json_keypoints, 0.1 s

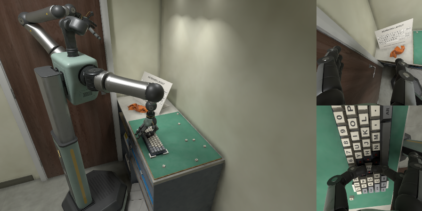R 355 -350 46, -6 1 -100, -93 35 6, 8, tips 0 -14 129, 23 93 137, 0 12 131, -23 93 137. L 328 244 675, 75 16 -64, -17 -89 -41, 126, tips 0 76 145, 23 -74 147, 0 -74 147, -23 -74 147. Base. Camera -322 -1169 871, 59 64 -48, 74 -67 2
{"right": {"points": [362.3, -351.4, 165.9, 368.6, -354.8, 45.3, 342.1, -344.7, 47.0], "thumb": [0.0, -14.3, 128.6], "index": [23.0, 93.3, 136.7], "middle": [0.0, 11.8, 130.9], "ring": [-23.0, 93.3, 136.7]}, "left": {"points": [237.5, 225.5, 751.6, 315.3, 178.8, 644.3, 340.1, 309.4, 704.9], "thumb": [0.0, 75.7, 144.9], "index": [23.0, -74.1, 146.5], "middle": [0.0, -74.1, 146.5], "ring": [-23.0, -74.1, 146.5]}, "base": [0.0, 0.0, 0.000]}

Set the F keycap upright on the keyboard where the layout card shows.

{"right": {"points": [362.4, -351.2, 166.2, 367.7, -354.2, 45.6, 343.4, -345.0, 47.1], "thumb": [0.0, -13.5, 127.8], "index": [23.0, 92.3, 136.7], "middle": [0.0, 10.8, 130.9], "ring": [-23.0, 92.3, 136.7]}, "left": {"points": [237.4, 225.7, 751.6, 315.3, 178.8, 644.4, 340.0, 309.5, 704.8]}, "base": [-0.2, -0.1, 0.000]}
